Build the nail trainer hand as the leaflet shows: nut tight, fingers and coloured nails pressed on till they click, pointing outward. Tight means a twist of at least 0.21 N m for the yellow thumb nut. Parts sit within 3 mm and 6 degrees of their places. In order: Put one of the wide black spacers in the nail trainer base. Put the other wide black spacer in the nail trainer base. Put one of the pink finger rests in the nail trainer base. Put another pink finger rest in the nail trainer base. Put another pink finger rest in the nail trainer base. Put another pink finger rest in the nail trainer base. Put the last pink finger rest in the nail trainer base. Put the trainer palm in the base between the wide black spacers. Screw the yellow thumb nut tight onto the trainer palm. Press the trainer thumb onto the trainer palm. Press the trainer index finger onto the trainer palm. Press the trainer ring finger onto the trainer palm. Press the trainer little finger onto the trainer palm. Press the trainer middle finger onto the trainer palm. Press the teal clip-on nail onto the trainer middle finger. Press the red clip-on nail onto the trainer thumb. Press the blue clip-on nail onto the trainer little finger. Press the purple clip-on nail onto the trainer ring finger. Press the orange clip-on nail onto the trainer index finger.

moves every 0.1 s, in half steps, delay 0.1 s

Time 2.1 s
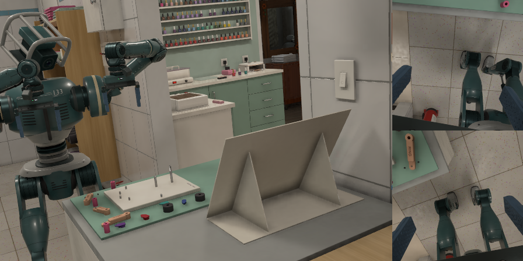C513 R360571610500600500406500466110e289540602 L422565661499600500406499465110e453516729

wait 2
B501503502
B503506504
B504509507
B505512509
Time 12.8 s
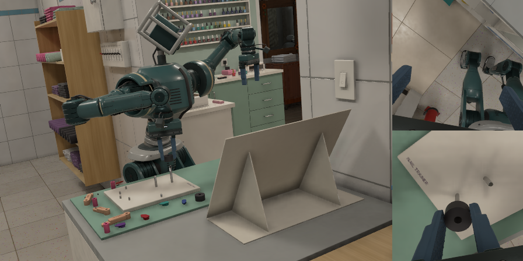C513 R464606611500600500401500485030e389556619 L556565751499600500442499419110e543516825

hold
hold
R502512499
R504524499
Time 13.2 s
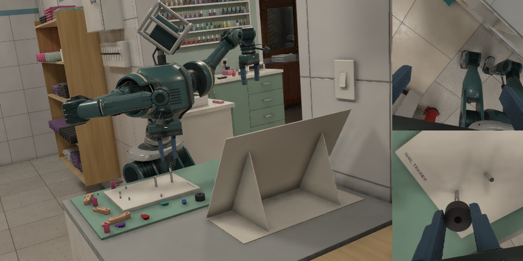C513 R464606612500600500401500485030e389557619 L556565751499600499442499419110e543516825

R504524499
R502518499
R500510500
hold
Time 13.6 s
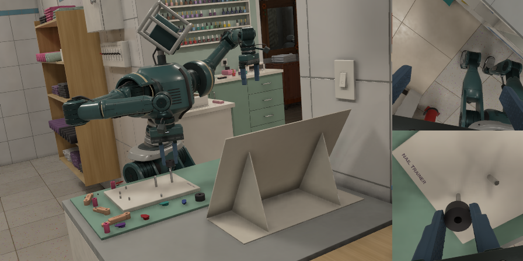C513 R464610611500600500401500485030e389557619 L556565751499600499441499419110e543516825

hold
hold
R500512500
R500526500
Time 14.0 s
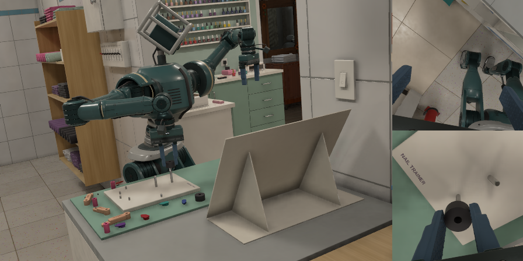C513 R464611611500600500401500485030e389557619 L556565751499600499442499419110e543516825

R500536500
R502542499
R502544499
R502540499
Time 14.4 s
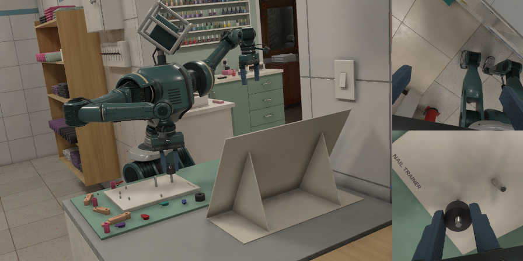C513 R464619612500600500401500485030e389558619 L556565751499600499441499419110e543516825

R502530499
R502522499
hold
hold
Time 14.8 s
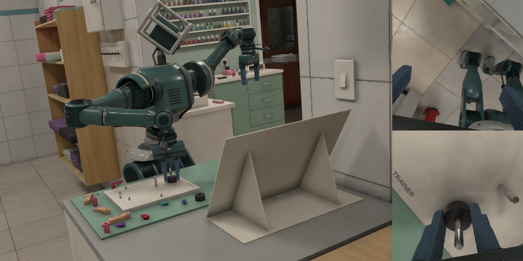C513 R464625612500600500401500485030e390558618 L556565751499600499441499419110e543516825

R502502499
hold
R502502499500500500512
hold
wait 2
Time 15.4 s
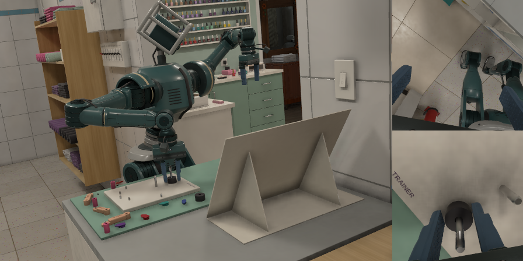C513 R465625611500600500401500485042e390559618 L556565751499600500442499419110e543516825

R498496501
R500484500
R501468498
R508450485
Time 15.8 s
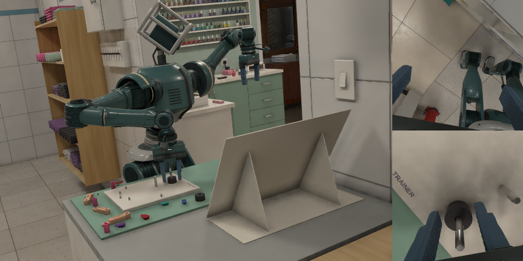C513 R465623611500600500401500485042e390558618 L556565751499600499442499419110e543516825

R520442467
R540464437e543494475
R556492411500500500506e566494469 Le500496500
R561508400e576498466
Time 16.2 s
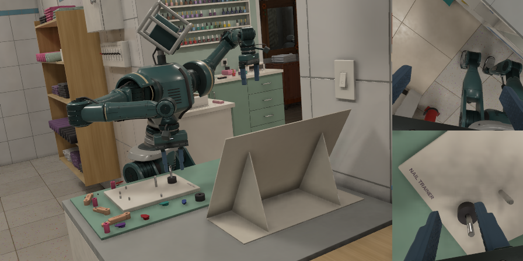C513 R471614601500600500401500485042e399557614 L556565751499600499442499419110e543515825

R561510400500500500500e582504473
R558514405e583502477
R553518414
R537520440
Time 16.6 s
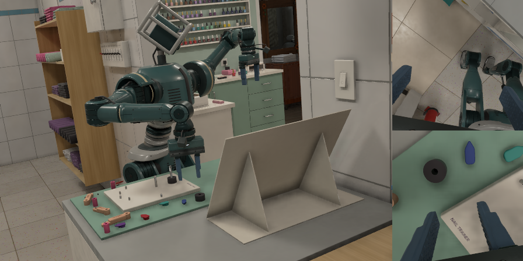C513 R482616583500600501401500485048e412557610 L556565751499600499441499419110e543516825

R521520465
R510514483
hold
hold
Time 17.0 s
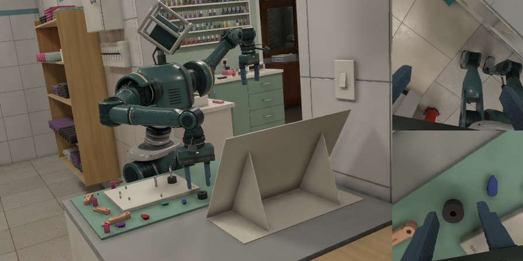C513 R488620573500600500401500485048e422559608 L556565751499600499441499419110e543516825

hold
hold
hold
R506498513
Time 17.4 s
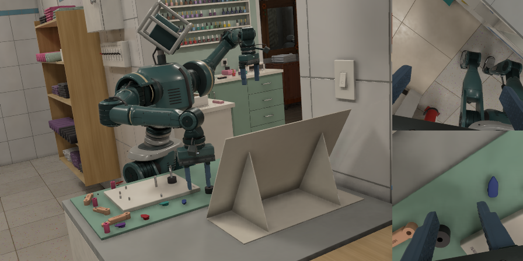C513 R488620573500600500401500485048e421559608 L556565751499600499441499419110e543516825

R516496527
R528494546
R536494562
R531500551
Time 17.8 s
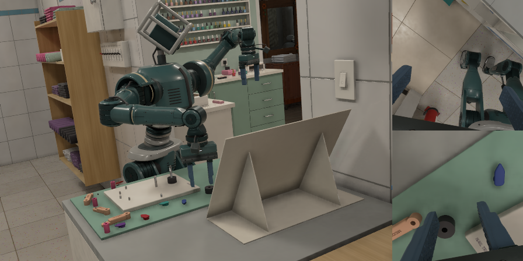C513 R492619581500600500401500485048e422558608 L556565751499600499442499419110e543516825

R520508534
R509508516
hold
hold
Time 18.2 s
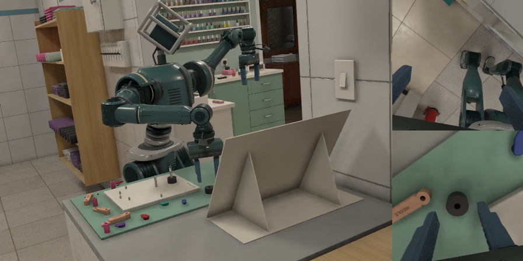C513 R496620588500600500401500485048e424559608 L556565751499600500441499419110e543516825

R500518500
R500536500
R500542500
R500536500
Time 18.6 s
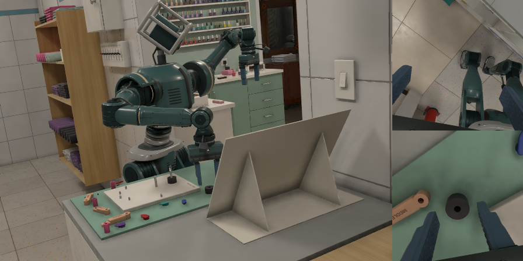C513 R496625588500600500401500485048e424561608 L556565751499600499441499419110e543516825

R500522500
R500508500
hold
R500500500499500498460
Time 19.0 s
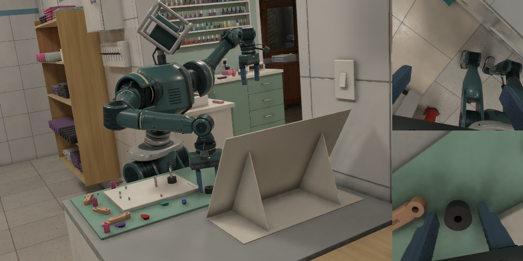C513 R496629588500600500401500485048e424562608 L556565751499600499441499419110e543516825

R500500500499500498460
R500500500500500500460
R500500500500500500462
hold
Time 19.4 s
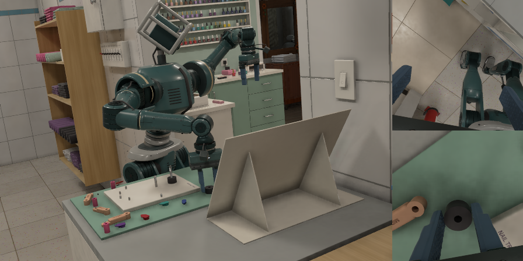C513 R496629588500600500401500485031e424562608 L556565751499600499441499419110e543516825

hold
hold
hold
R500482500
R498462501
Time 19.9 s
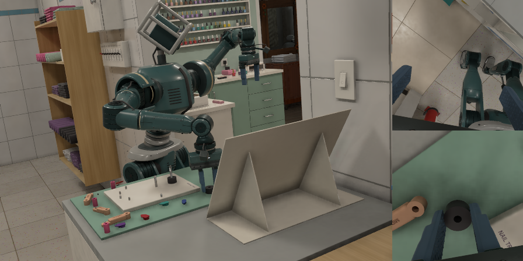C513 R496629588501600500401501485030e424562608 L556565751499600499442499419110e543516825

R487438506
R468426513
R432440525
R399466539501500502500
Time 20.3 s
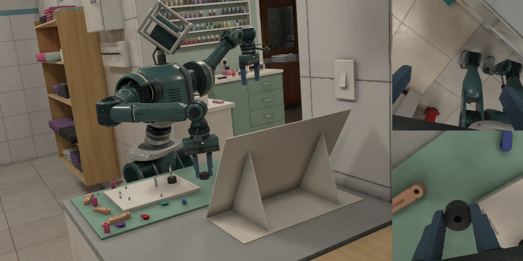C513 R488614591501600499401501485030e415558609 L556565751499600499442499419110e543516825

R381478544
R378482547
R384488545
R394496543
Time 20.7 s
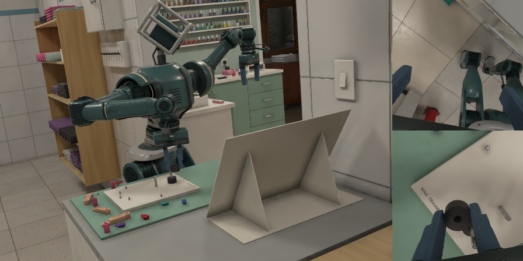C513 R463610600501600499401501485030e389557619 L556565751499600499441499419110e543516825

R421508531
R454514519e459504530
R479512508e482506511
Re494504502
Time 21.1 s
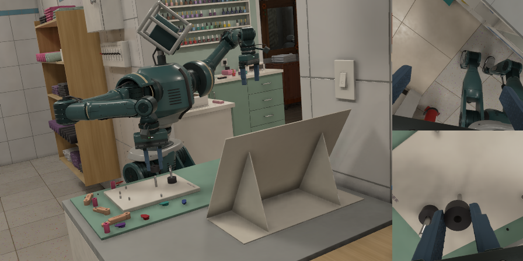C513 R451612605500600500401500485030e378557626 L556565751499600500442499419110e543516825

hold
hold
R500512500
R500522500
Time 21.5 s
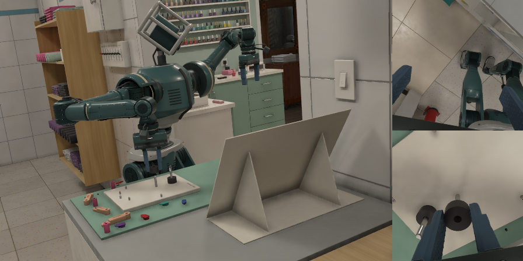C513 R451613605500600500401500485030e378557626 L556565751499600499441499419110e543516825

R500522500
R500516500
R500508500
R500504500
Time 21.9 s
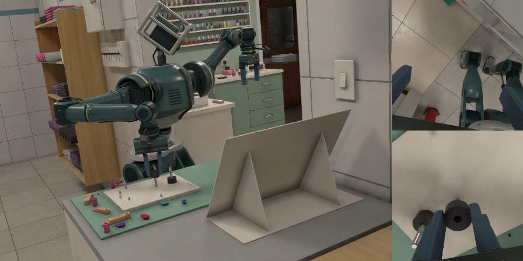C513 R451616605500600500401500485030e378557626 L556565751499600499441499419110e543516825

hold
hold
R500510500
R500522500
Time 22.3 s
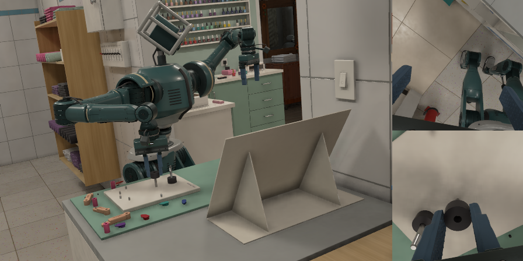C513 R451617605500600500401500485030e379557626 L556565751499600499441499419110e543516825

R500532500
R502534499
R501530498
R500520500
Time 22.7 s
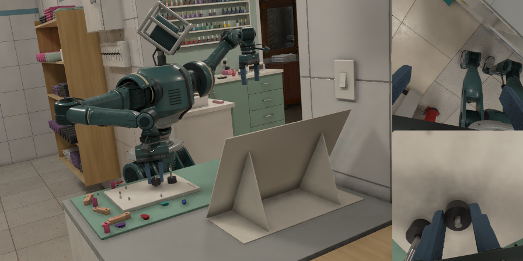C513 R451624605500600500401500485030e379557625 L556565751499600499441499419110e543516825

R500510500
hold
hold
R500502500500500500512
hold
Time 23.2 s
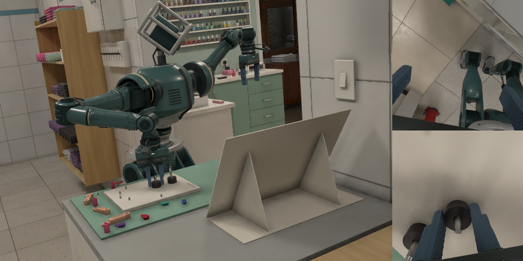C513 R451625605500600500401500485032e379557625 L556565751499600499441499419110e543516825

hold
R500500500
R500492500
R500480500
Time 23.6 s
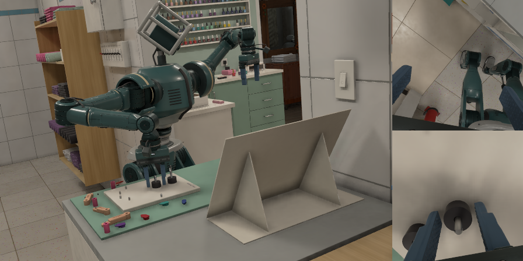C513 R451625605500600500401500485042e379557625 L556565751499600499442499419110e543516825

R500462500
R500444500
R485440506500502500500
R461448517500508500500e464506533 Le502500499
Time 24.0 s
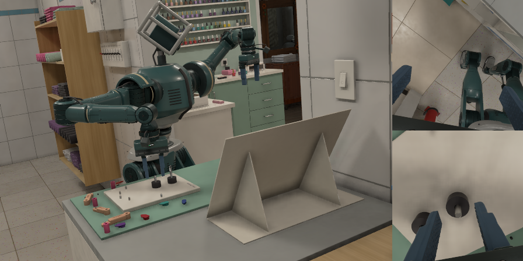C513 R450614605500600500401500485042e377557627 L556565751499600500442499419110e543516825

R433470527500512500500e445512557
R412500535502516499500
R399520541502518501490
R397524541501520502500
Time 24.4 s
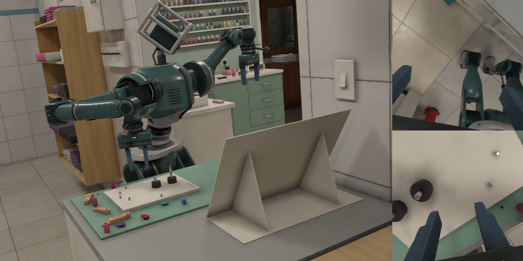C513 R432612612501600500400501497036e363558644 L556565751499600500442499419110e543516825

R401526540500518500500e445502613
R409528538500516500500e456502610
R429526528500512500500e473502587
R455522517501508502500
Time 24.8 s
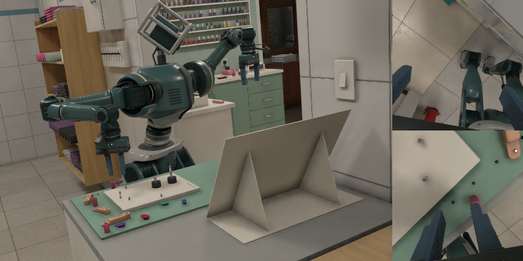C513 R413618620501600500400501509032e353558666 L556565751499600499442499419110e543516825

R479516508
R492508502501502502500
R498502501
hold
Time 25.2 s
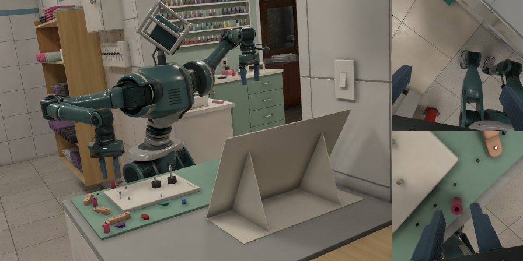C513 R410620621500600500401500511032e352558669 L556565751499600499442499419110e543516825

hold
R502516501
R504534501
R502540499
R499536498e501508496
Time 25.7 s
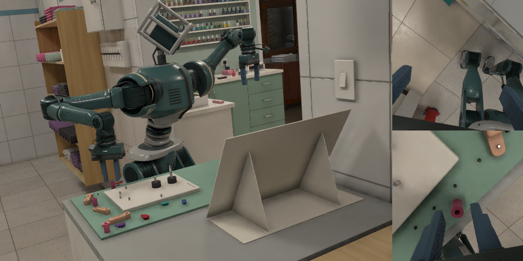C513 R410625621500600500401500511032e353558668 L556565751499600499442499419110e543516825

R500520500
R500506500
hold
R500500500500500500468
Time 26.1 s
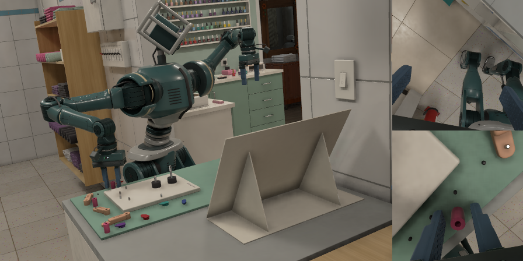C513 R410629621500600500401500511032e353559667 L556565751499600499442499419110e543516825

hold
hold
hold
hold
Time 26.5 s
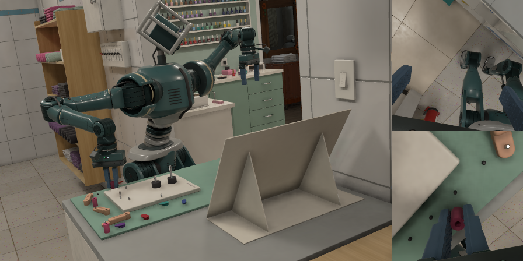C513 R410629621500600500401500511015e353559667 L556565751499600499442499419110e543516825

hold
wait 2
R500484500
R503466497
R524452481
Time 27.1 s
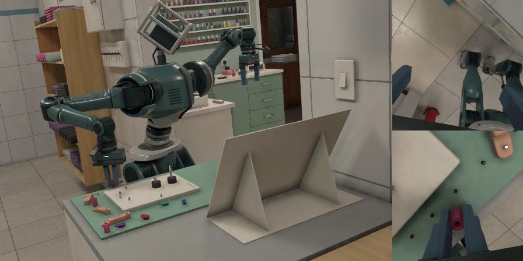C513 R410626621500600500401500511015e353559668 L556565751499600499442499419110e543516825

R547448460e519508434
R569462437
R584476422
R590484421
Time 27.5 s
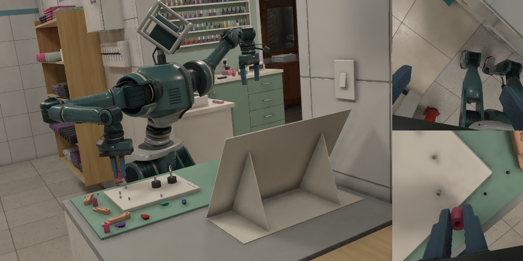C513 R424617608500600500401500511015e361558648 L556565751499600499442499419110e543516825

R590486421e571500397
R589486419e578502407
R590488421
R585492424
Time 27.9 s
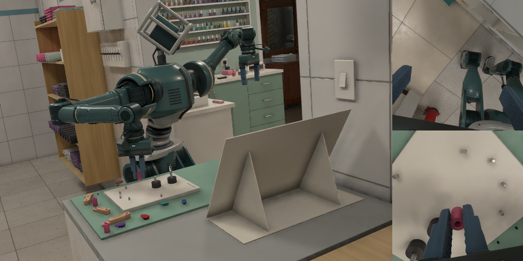C513 R444614591499600501401499511015e378558626 L556565751499600499441499419110e543516825

R576500431
R554508449
R531516470
R511512488
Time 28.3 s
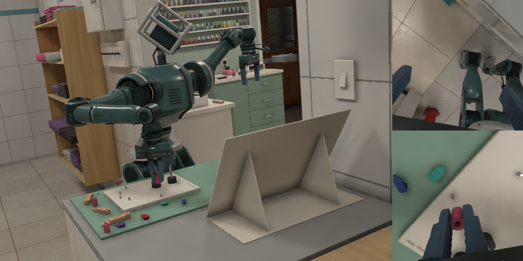C513 R457615580499600500401499511015e392557617 L556565751499600499441499419110e543516825

R501504498499500498500
hold
hold
R499512498
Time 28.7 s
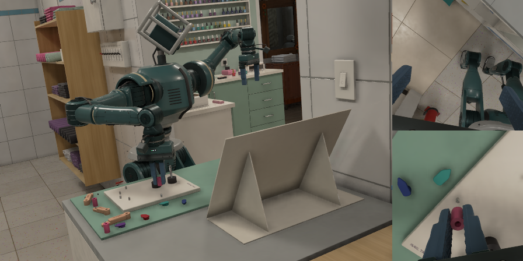C513 R457616580500600500401500511015e392557617 L556565751499600499441499419110e543516825

R499524498
R499530498
R499530498
R500526500
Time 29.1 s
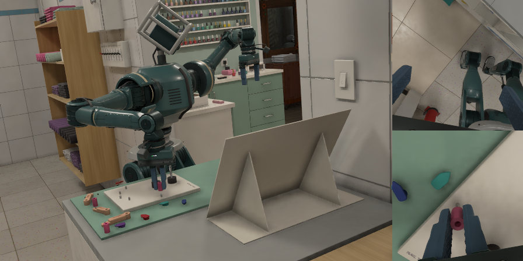C513 R457621579500600500401500511015e392558617 L556565751499600499442499419110e543516825

R500520500
R500516500
R500514500
hold
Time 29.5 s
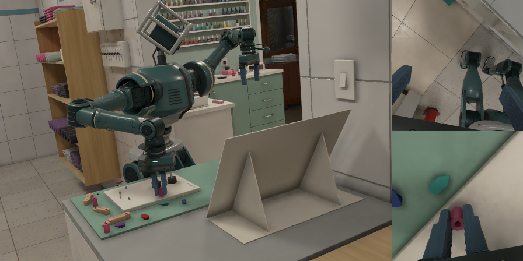C513 R457625579500600500401500511015e392558617 L556565751499600499442499419110e543516825

hold
hold
R500502500500500500511
hold
hold
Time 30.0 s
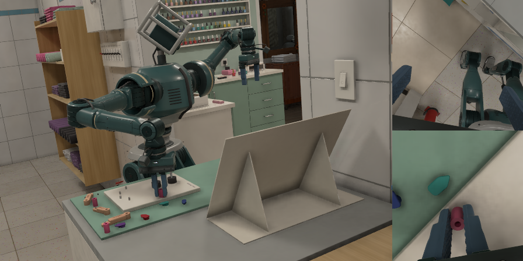C513 R457626579500600500401500511024e393558617 L556565751499600499442499419110e543516825

hold
R500490500
R500474500
R498454501
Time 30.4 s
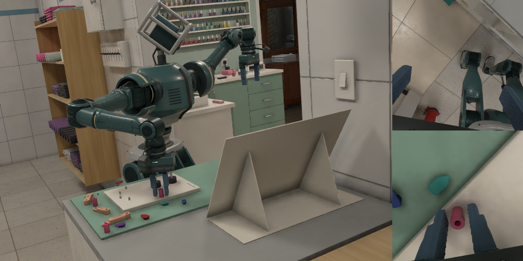C513 R457623579500600500401500511026e392558617 L556565751499600499442499419110e543516825

R496436501
R471438502500496500500
R429462506500490500500
R394488509500486500506
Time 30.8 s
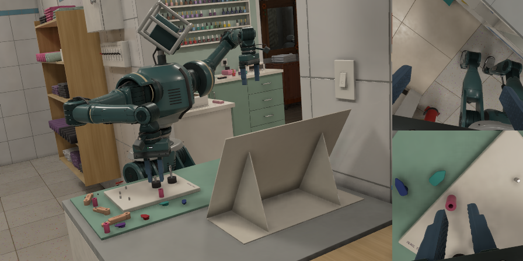C513 R450612580500600500400500507026e386557621 L556565751499600499442499419110e543516825

R380506511500484500500e422508562 Le500500500
R378516510500482500500e427512566
R378518510501482502500e434508569
R380520511501484502500e444508568
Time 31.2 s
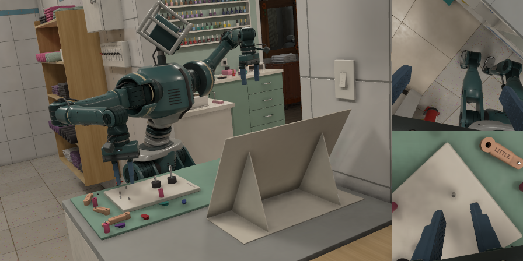C513 R423614582500600499400500494032e369559635 L556565751499600499442499419110e543516825

R386522509502486499500
R408524507502488499500
R443522506501492502500
R471518502501496502500
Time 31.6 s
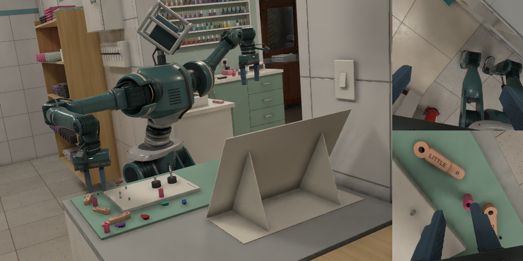C513 R404619583500600500401500486032e362559646 L556565751499600499442499419110e543516825

hold
hold
hold
hold
R500518500
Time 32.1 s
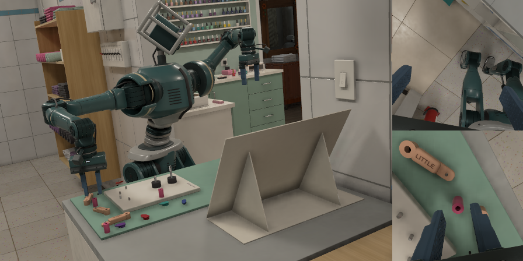C513 R402620583500600500401500485032e361559646 L556565751499600499442499419110e543516825

R500534500
R499540498
R499536498
R500522500
